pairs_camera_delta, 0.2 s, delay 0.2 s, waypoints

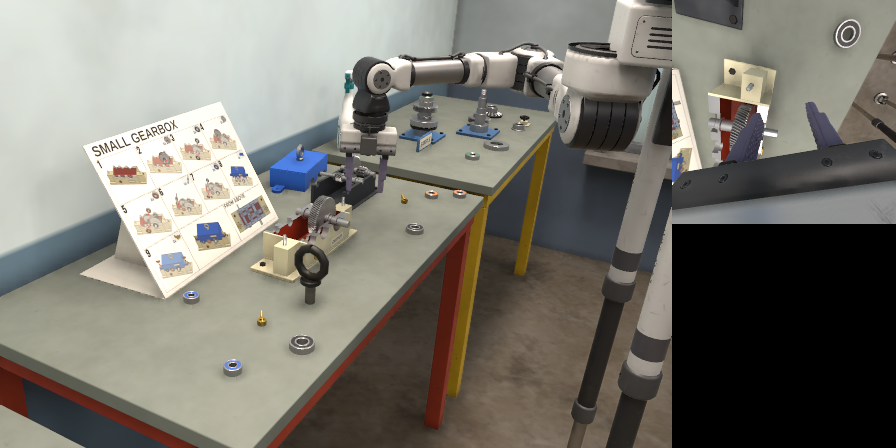R 59 -80 1315, -6 92 40, 100 7 -1, 54. Base. Camera 569, 5 -92 -40

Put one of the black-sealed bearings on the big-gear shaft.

position x=+87 y=+34 z=+58 rotation rx=+2.2 ry=-36.3 rz=-16.3 | base forward=-1 left=+0 turn_left=+0.0
